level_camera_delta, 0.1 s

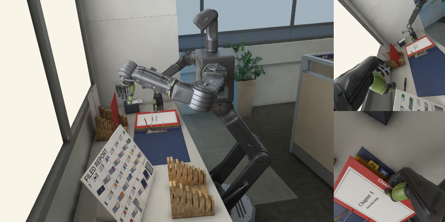R -129 722 1746, 2 55 -84, -11 83 54, 0, tips 15 39 124, 21 52 125, 4 51 124, -13 50 122, -28 55 110. L -199 383 1103, -9 97 23, 34 25 -91, 29, tips 15 -25 124, 21 -69 125, 4 -69 125, -12 -70 122, -27 -72 109. Base. Camera 775, -3 38 92, 100 7 0

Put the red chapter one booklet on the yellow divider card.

R502502500502500499500t500510497i499494498m500498499r501498499l501499500 L500500500500500500499t500500500i500501500m500500500r500499500l500500500 B500500500
